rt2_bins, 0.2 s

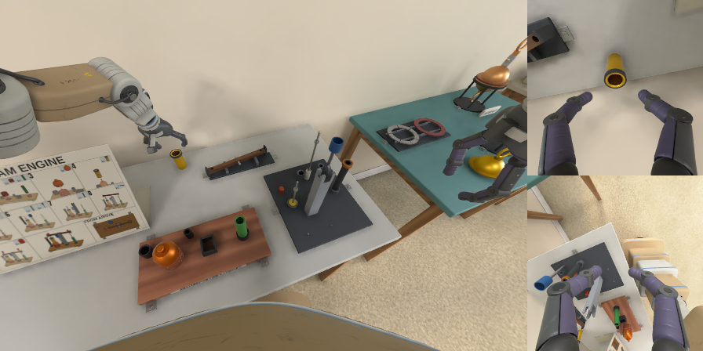R 313 -367 1092, 0 0 -100, -100 9 0, 39, tips 0 -28 146, 0 28 146. L 613 331 906, 36 5 -93, -14 99 0, 69, tips 0 43 146, 0 -42 146. Base. Head 0 52. Camera 96 -1 1386, 62 0 -79, 0 -100 0

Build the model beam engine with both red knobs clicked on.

0 128 128 128 128 128 128 176 128 128 128 128 128 128 132 129 118 129 123 132 116 128 128 128 128 128 128 128 128 128 128 128
